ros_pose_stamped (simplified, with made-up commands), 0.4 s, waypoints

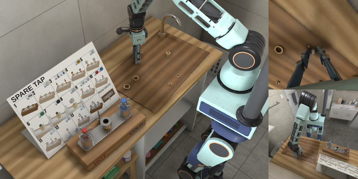R 547 -47 36, 0 0 -100, 79 -61 0, 32. Base. Camera -144 858 1126, 40 -51 -76, -79 -61 -1
pose: {position: {x: 0.5474, y: -0.0471, z: 0.0356}, orientation: {x: -0.898, y: -0.439, z: -0.001, w: 0.002}}
gripper: {position: 0.0320}
base: {forward: 0.0000, left: 0.0000, turn_left: 0.000}

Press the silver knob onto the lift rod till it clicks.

pose: {position: {x: 0.5475, y: -0.0471, z: 0.0354}, orientation: {x: -0.898, y: -0.439, z: -0.001, w: 0.002}}
gripper: {position: 0.0070}
base: {forward: 0.0000, left: 0.0002, turn_left: 0.000}
